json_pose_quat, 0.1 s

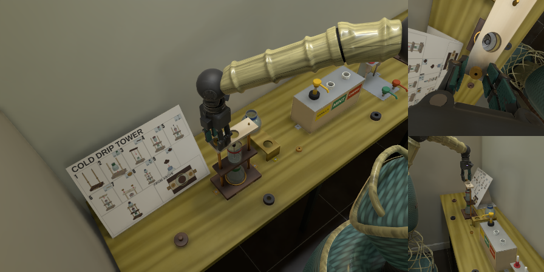R 597 175 1069, 0 0 -100, -91 -42 -1, 43. Camera -29 366 1885, 62 -14 -77, -35 -93 -10
{"arm": {"position": [0.597, 0.175, 1.069], "rotation": [0.002, -0.844, 0.537, -0.001], "gripper": 0.043}}

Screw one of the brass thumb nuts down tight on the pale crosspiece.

{"arm": {"position": [0.595, 0.177, 1.069], "rotation": [0.003, -0.943, 0.333, 0.000]}}
